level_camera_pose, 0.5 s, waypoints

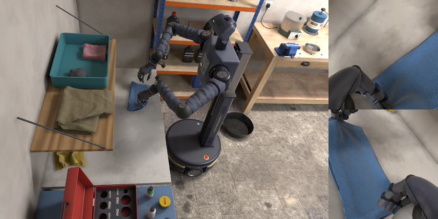R 30 1339 1527, 0 100 0, -80 0 -59, 29, tips 15 25 124, 21 69 126, 4 69 125, -13 70 121, -27 72 109. L 26 1335 1283, 5 100 0, 100 -5 -3, 0, tips 15 -39 124, 19 -52 126, 4 -49 125, -12 -47 122, -27 -49 109. Base. Camera 2204, 10 73 68, 99 -13 0
R507835632500600500420500441029t500500500i500500500m500500500r500500500l500500500 L507834571505600500600495497000t500500500i500500500m500500500r500500500l500500500 B500500500

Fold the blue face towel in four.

R508835632500600500419500442030t500501501i499500499l499501501 L512838571505600500600495497000t503479491i500516494m500505497l500499500
